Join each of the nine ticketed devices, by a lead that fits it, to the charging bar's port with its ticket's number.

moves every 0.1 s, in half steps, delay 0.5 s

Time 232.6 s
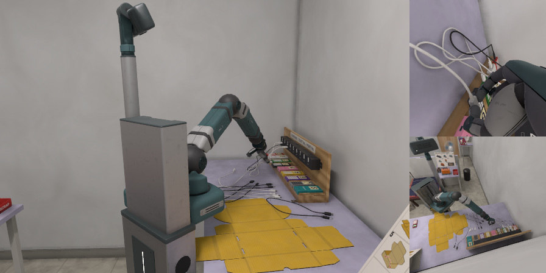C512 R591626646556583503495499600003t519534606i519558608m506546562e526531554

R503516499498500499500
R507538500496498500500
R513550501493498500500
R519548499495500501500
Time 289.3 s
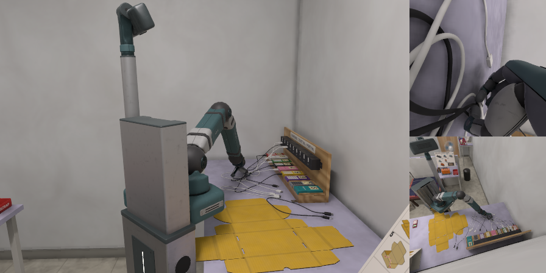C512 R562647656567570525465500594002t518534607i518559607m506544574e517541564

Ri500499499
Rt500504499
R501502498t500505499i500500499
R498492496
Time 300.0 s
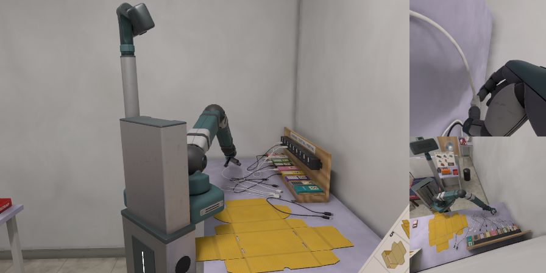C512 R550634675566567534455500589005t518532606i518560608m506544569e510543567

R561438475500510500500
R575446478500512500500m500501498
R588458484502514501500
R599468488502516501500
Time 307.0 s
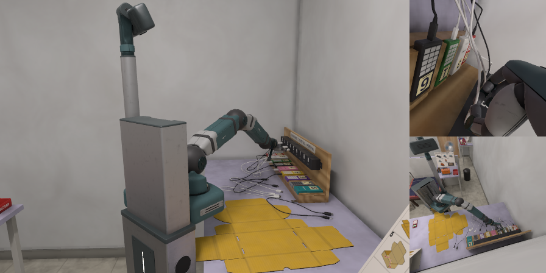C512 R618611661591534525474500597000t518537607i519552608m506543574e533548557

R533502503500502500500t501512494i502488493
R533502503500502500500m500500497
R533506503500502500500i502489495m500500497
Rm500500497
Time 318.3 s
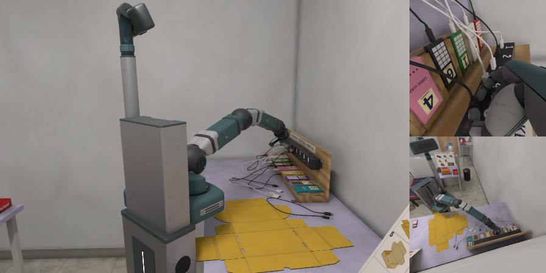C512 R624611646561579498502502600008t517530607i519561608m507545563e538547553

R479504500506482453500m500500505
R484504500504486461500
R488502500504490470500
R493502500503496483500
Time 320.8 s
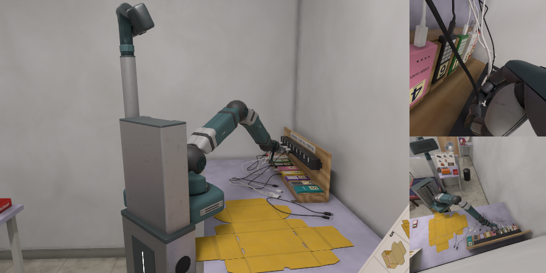C512 R619611647592534520478501598000t518537607i520551608m506543574e534538552

R531500499t501510497m500500497
Rm500500497
Rm500500497
R528500500t500508499i501490499m500500499
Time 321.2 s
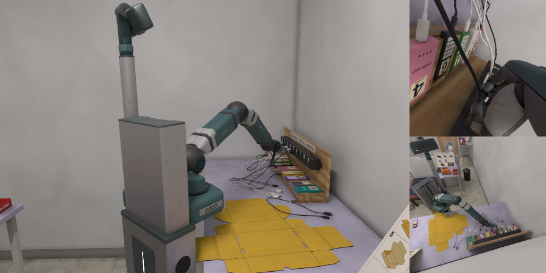C512 R621611647592534519479501598000t518539603i520551604m506543571e535540552

R523500500t500499503i500500502m500500502
R518500501t499492502i498511504m500500506
R514500504500500500500t499487505i497515504m500500506
R509500505t498485507i496515506m500500505
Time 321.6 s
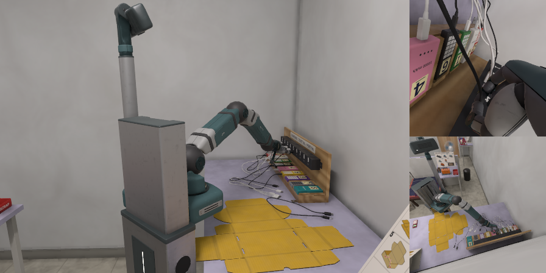C512 R621611646592534519479501598000t519540602i520552603m506543568e535540552

R500498507t498484507i497513504
R494494510500498500500t499492503i497511506
R491484508499498502500t500499499i497510505
R484476504499500513500t500502499i500499500
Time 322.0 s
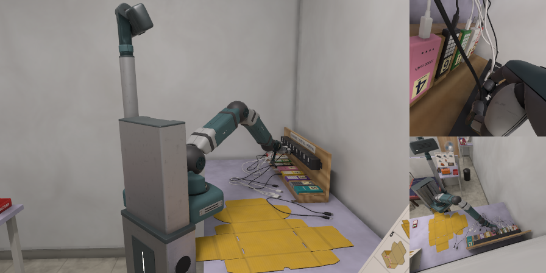C512 R622611645592534519480501598000t519539601i520557603m507543571e535539552

R477466503498506531500i501495498
R476464502495510545500
R477466501494516552500
R479472500494518547500i500499500
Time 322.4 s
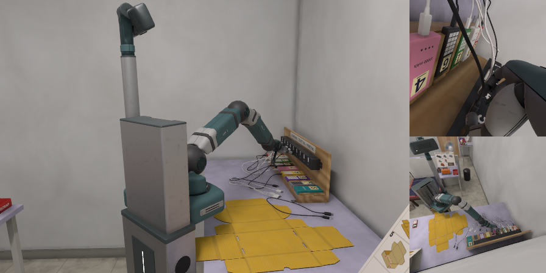C512 R622610646592534519479501598019t517524607i516572609m507543574e535539551

R484478500494516538500
R492486498495510525500
hold
hold
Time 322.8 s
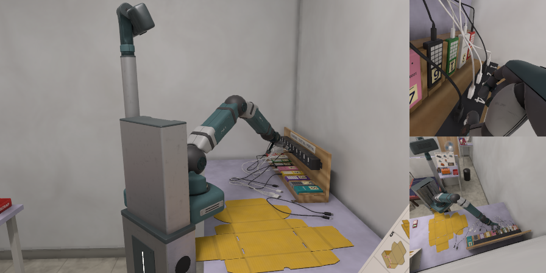C512 R617604647582556513484499599015t517526606i517568607m507543574e532533550

R500500500500500500500
hold
R495504488500502500500t500498500i500502500
R488510468501504503500
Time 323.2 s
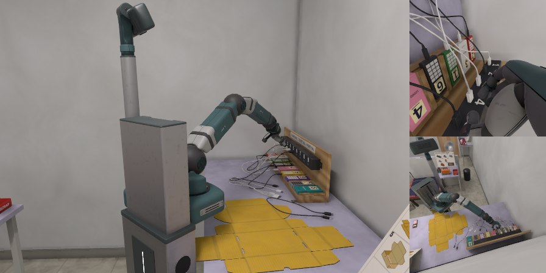C512 R613601646567574504494500600015t517526606i517568607m507543574e531531549

R480518442500506504500
R470528420500506504500
R462542409499508506500
R462552409500508507500
R466564414499508506500
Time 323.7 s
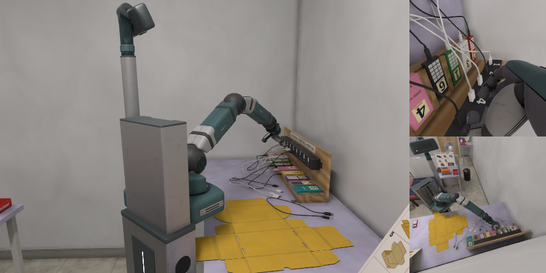C512 R613602644566575504495500600016t517525606i517569608m507543574e531530549

R467574421499508506500
R467580428499508506500
R472582433499508506500
R476574442500506504500
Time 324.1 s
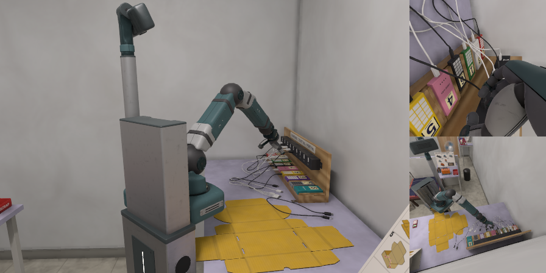C512 R605609627563577500500499600017t517524606i517570608m507543574e527520542

R480556459501504503500
R487534474499502502500
hold
R499504497
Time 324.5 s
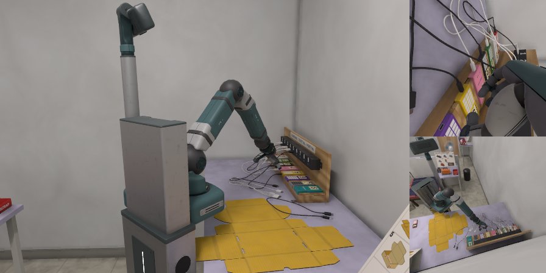C512 R598625611560580497506499600017t517524606i517570608m507543574e527516538

hold
hold
hold
R499512509501504505500
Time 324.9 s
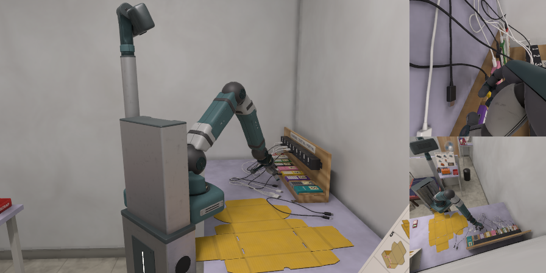C512 R594635603559581495508500600017t517524606i517570608m507543574e529519539

R501528519500506512500
R500540521500506512500
R498546515501506510500
R498542508
R500534504
R499518502
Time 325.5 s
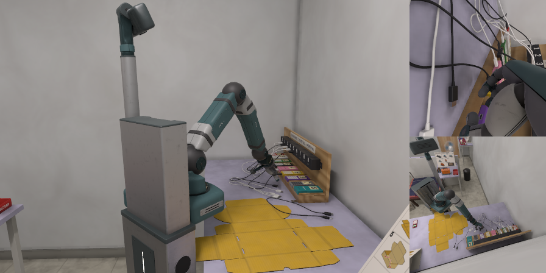C512 R594637603557582495509500600017t517524606i517570608m507543574e530520540

R499506502
hold
R500502500
Rt500505500i500496501
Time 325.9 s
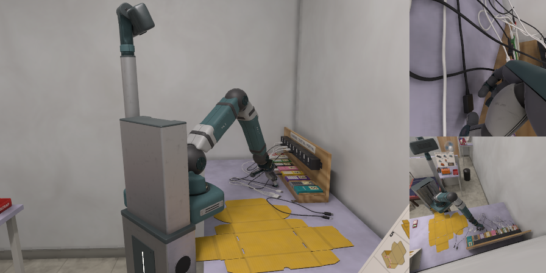C512 R593646607551586493513500599017t517524606i517570608m507543574e533526544

hold
R501500498i501495500
Rt501502500i501495500
Ri501495500
Rt500502500i500495500
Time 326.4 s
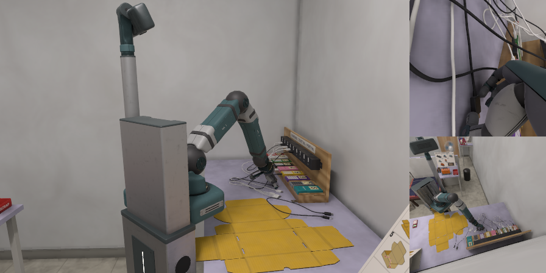C512 R593648607551586493513500599017t517524606i517569607m507543574e533528545

Rt500503500i500495500
Rt500502500i500500501
Rt501505497i501495497m500500499
Rt501512494i502488493m500500497
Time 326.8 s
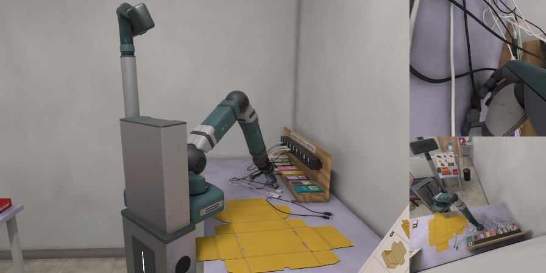C512 R593648607551586493513500599010t517529606i518565607m507543574e533528545

Rt502517490i504483489
Rt502513494i503488494m500500497
Ri502488495m500500497
Rt501509496i501491497m500500497
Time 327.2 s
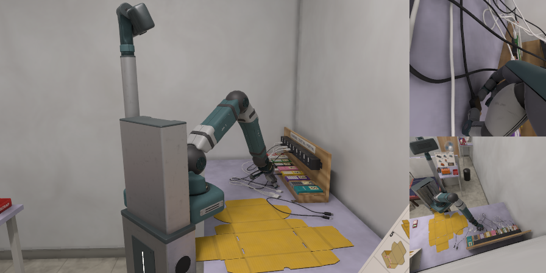C512 R593648607551586493513500599007t517530607i518561608m507543574e533528545

Rt501511494i500489495m500500497
Rt501507496i502492496
Rt501503499i501496499m499500500
Rt500499500i500501500m500500502
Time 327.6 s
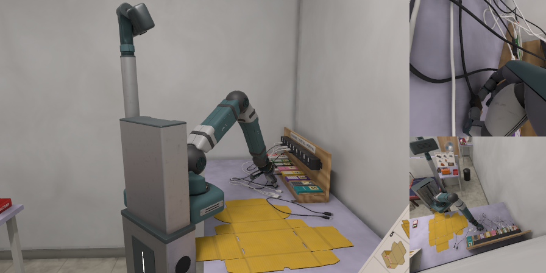C512 R593648607551586493513500599005t517532606i519560606m507543571e533528545

R499502502500492488500t500498500
R497504501498482476500
R496504500497478468500
R496504500497478468500
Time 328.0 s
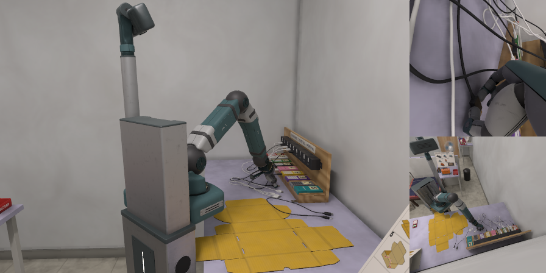C512 R593648607551586493513500599005t518532606i518560607m507543567e533528545

R498504499499486478500
hold
hold
R501502498m500500505
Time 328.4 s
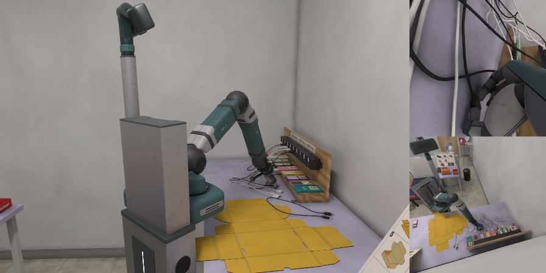C512 R593648607558581496507499600007t518531606i518561607m507543569e533528545

R500500500t501504499i501496499m500500504
Rt501509496i502492496m500501500
Rt501515493i502487493m500500497
Rt501511495i501490495m500500497
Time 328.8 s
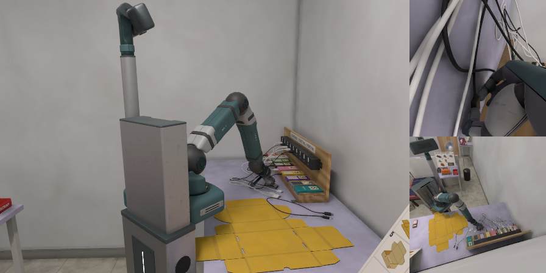C512 R593647607570571502496500600007t517531606i518561607m507543569e533529546

Rt501509497i501492497m500500497
R501496498t501509496m500500497
R500480500t501509496m500500497
R501458503
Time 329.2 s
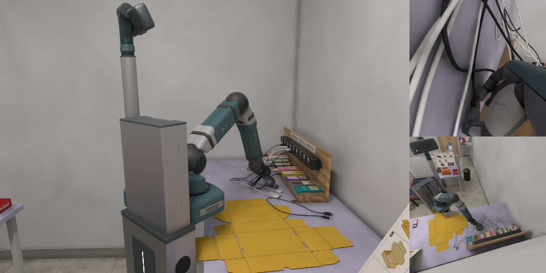C512 R593647607570571502496500600005t518532606i519560607m507543572e533529546

R502434508t501510496i502491496m500500497
R508418518500498500500
R513412533498496499500
R517412547497496501500t501510495m500501498
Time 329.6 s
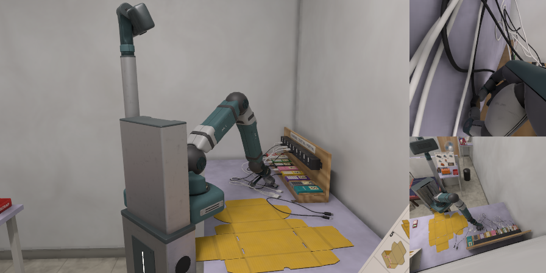C512 R593647607570571502496500600005t518532607i518560607m507544568e533529546

R520412553497496501500
R521412556497496501500
R519412555497496501500t501511495i501490495m500501499
R520418553497496501500
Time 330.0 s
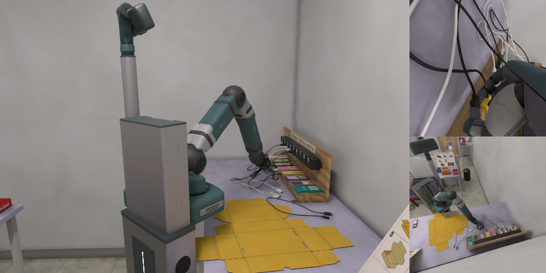C512 R594634609570571503496500600005t517532607i519560608m507543565e529521542

R536436546497498501500t502513493i502488493
R551460536497502501500t502515492i503487493
R553484521500504500500t502517490i503485491
R543500506501504498500t502518489i502483490
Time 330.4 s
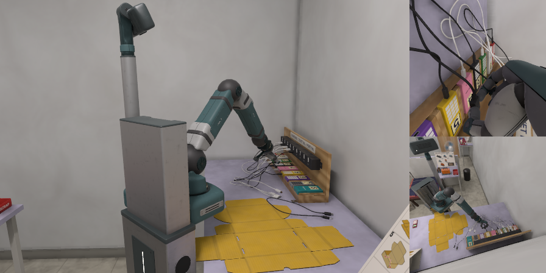C512 R598615620570571503493503600005t517532607i519560608m507544563e525516539

R524504498t502520488i501482488
Rt502516491i501485491
Rt502512493i501489493m500500499
R500500500t502509495i500491495
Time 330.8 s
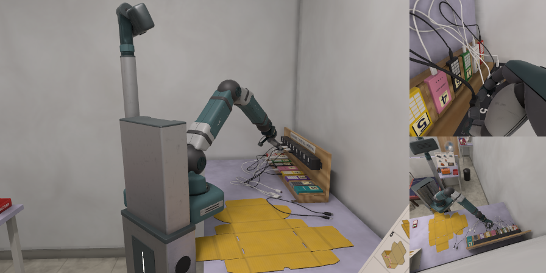C512 R606601630570572502492505600005t518532607i519560608m507545562e526517540

R502502501502502501500
R506514501505504503500
R511526502511508502500
R518536501517512503500
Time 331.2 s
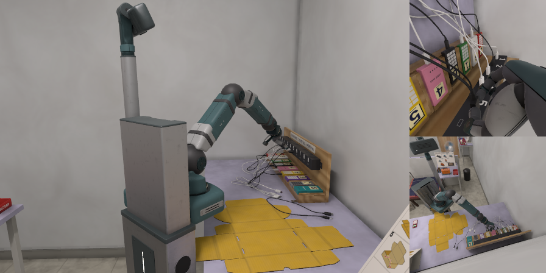C512 R612601630570571501494505600005t517533607i520560608m507545562e528520542

R522540501519512504500
R525532501512510503500
R525516501507506500500
R523504500503504499500
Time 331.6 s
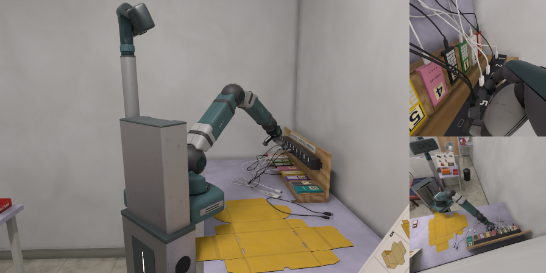C512 R612603631570572501495503600005t518532607i518560608m507545562e529521542

R519502499
R512500500
hold
hold
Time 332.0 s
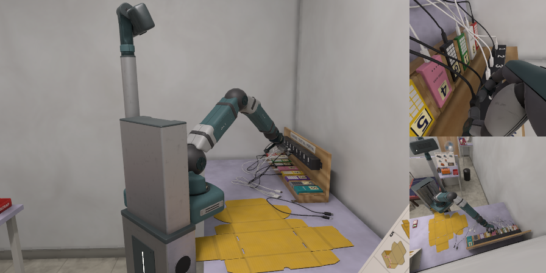C512 R617610631568573504503492600005t518532607i518560608m507545562e532526544

hold
R506500501502502501500
R512500503503502499500
R515500502
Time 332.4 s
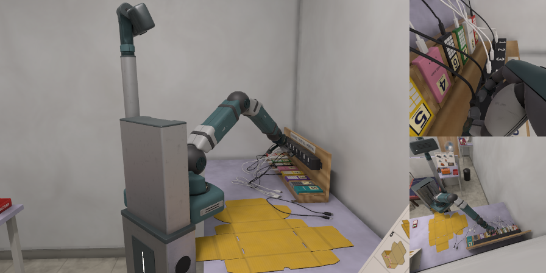C512 R621611631568573503505491599005t518532607i518560608m507545562e534528544

R514500499500502500500
hold
Rt500512494i502489494m500500501
Rt501514493i503487493
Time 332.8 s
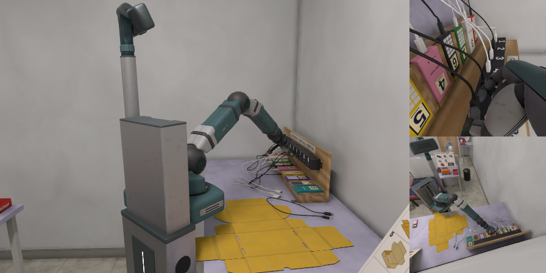C512 R622611631568573503506490599005t518532607i518560608m507545561e535529544

Rt501515492i503486492
R504500500t501518490i503483489
Rt502520489i501482488
R506500501
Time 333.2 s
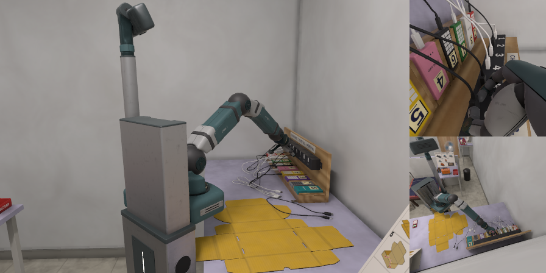C512 R623611631568573503507490599005t518532607i518560608m507545562e536530545

Rt502520489
hold
hold
hold
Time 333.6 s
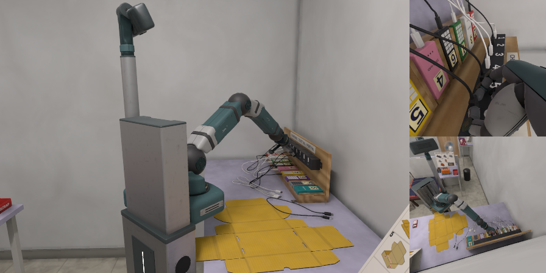C512 R624611631569573503507490599005t518533606i521560608m507545562e536530545

R507502500
R512502500
hold
hold
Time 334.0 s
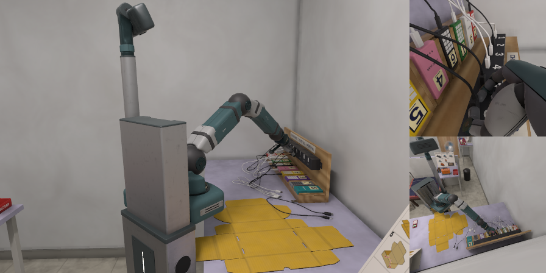C512 R624611631569573503507490599005t518532607i518560608m507545562e536530545

hold
R503500499t501511495i502490494
R500500500t500501500i500499500
Rt500498500i500502500
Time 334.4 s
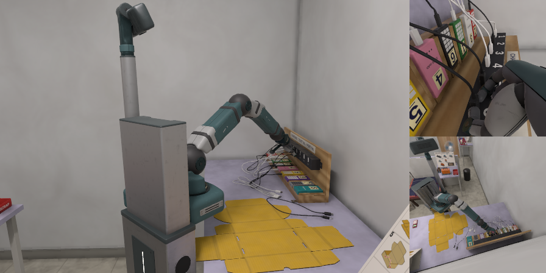C512 R625611631569573502507490599005t518532607i518560608m507545562e536531545

R498500499501500498500t500495501i500504500
R493502500499492486500t500495500i500505500
R483506502496484470500t500497500
R474506501494478455500t500500499m500499505
R471506502492476449500m500499506
R474506501493480452500i499500499m500500506
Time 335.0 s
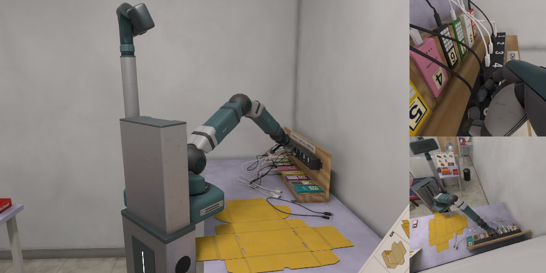C512 R625611631569573502507490599007t518531607i518561608m507545562e536531545

R480506502494486462500m500500506
R488504500496492479500m500500505
Rm499499504
hold
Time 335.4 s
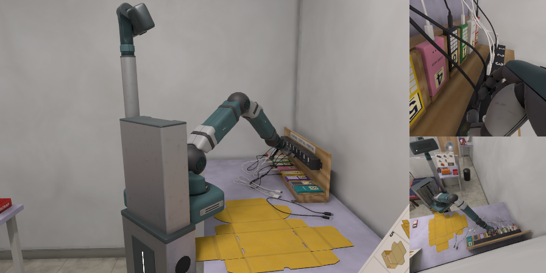C512 R622611632584554510492494599012t518528607i518565608m507544565e535529545

hold
Rt500505500i501495500m500500501
hold
Ri501495500
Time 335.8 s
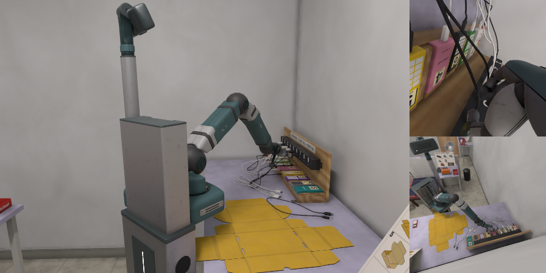C512 R618611632593534516482500598012t518528606i517565608m507544572e533530546

Ri500495500
Ri500495500
Rt499502500i500495500
Rt500503500i501495500
Rt500503500i501495500
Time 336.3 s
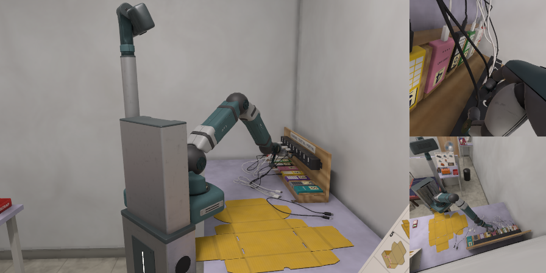C512 R618611632593534516482500598006t518532606i518562608m506543574e533530546

Rt500503500i501495500
Rt500503500i500496499
Rt500503500i500495499
Rt500504499
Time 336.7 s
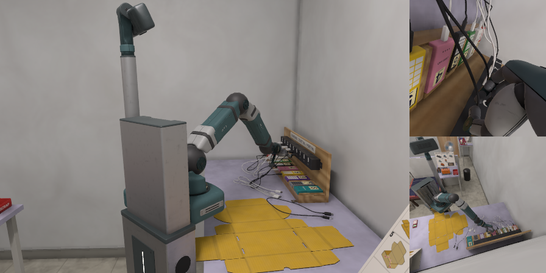C512 R618611632593534516482500598001t518534606i519556608m506543574e533530546

Rt500502499i500498499
Rt500505497i501495496m500500499
Rt501510494i502491493m500500497
Rt502513492i503488491
R503500499m500500497
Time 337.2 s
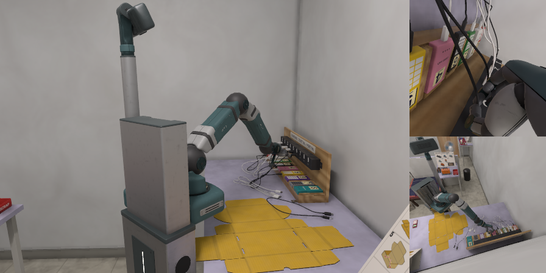C512 R618611632593534516482500598000t518537607i519551609m506543574e533530546

R509500501500502500500m500500497
R517498498i502488493m500500497
R523498497501502498500t501512494m500500497
R527498497501504498500m500500497
R529498498m500500497
R531500499m500500497
R531500499m500500497
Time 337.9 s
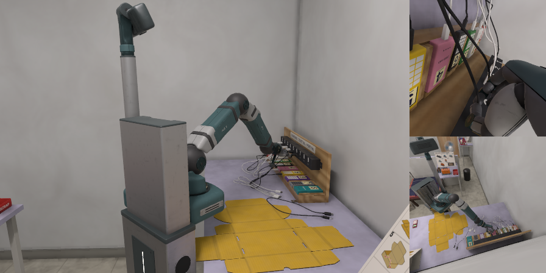C512 R619611632593534516483500599000t518538605i519551607m506544570e534530546

R530500501502502501500i501490496m500501498
R530500501
Rm500501499
R527500502t500508498
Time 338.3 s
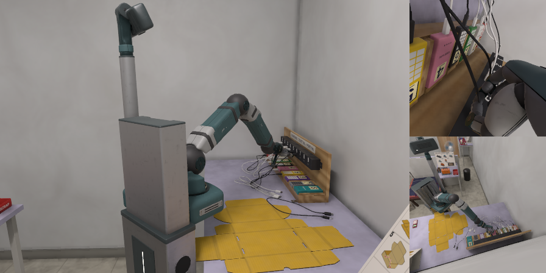C512 R621611632593534515484501599000t519539604i520550605m506544566e535531546

R524500502t500503500i500494500m500500502
R520500502t499493504i498506504m500499507
R516500505t498488505i497514504m500499507
R509498505t498485505i497516505
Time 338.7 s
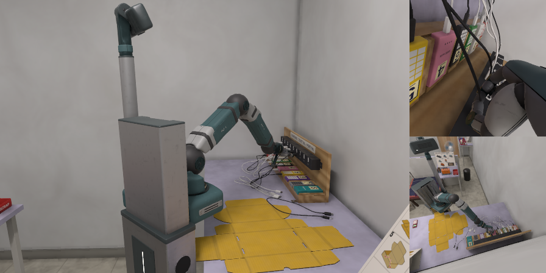C512 R622611631593534514485500599000t519541602i520552603m506544563e535531546

R505498507t498483506i497516506m500500502
R497494510500498500500i498513505m500500502
R491478508501500507500t500497501i498512506m500500502
R482464508498502520500t500502500i499505503m500500504
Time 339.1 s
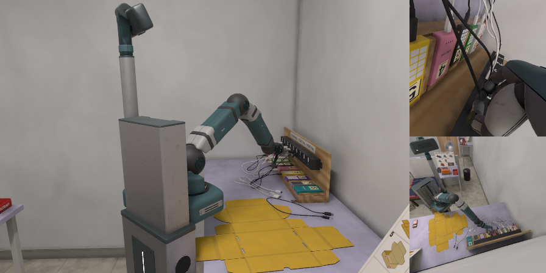C512 R622611630593534514485500599000t519540601i520554602m506544567e535531546

R472458505497506537500i500497500
R468458505496512551500i501494498
R474466501495514550500
R481474501494512538500
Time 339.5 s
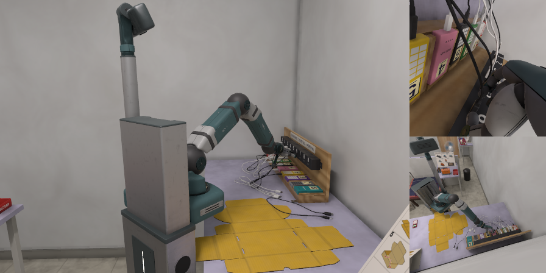C512 R622610630593534514485500599019t517524607i517571608m506544571e535530546

R491486499497508521500i500499500
hold
R501500498
hold
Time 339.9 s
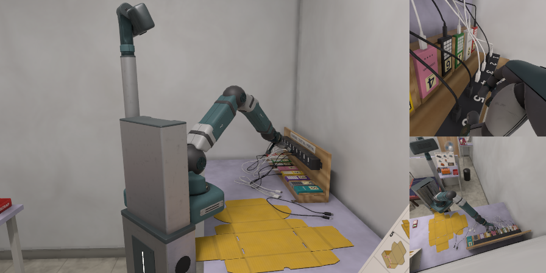C512 R616603631580560508491498600015t517526607i517569608m506544574e530523543

R497500498
R477498496501498503500
R452494495501498505500
R423490490501498510500
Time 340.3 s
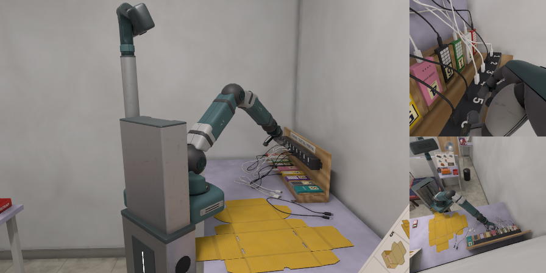C512 R613601631571570503496499600014t517527607i517568608m506544574e529520541

R403490484500496512500
R395488479499496513500
R394488476499496513500
R391488472500498516500
R393488469500498516500
